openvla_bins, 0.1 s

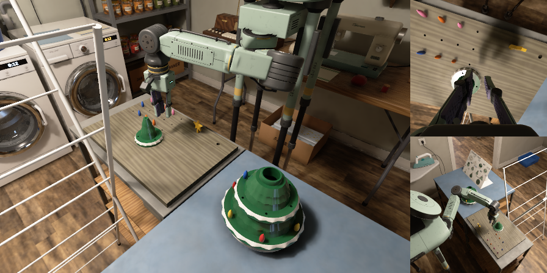R -144 -89 845, 0 77 63, 89 29 -36, 24. Base. Camera 591, 1 -77 -63

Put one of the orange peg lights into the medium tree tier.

116 128 141 128 133 132 51 128 128 128
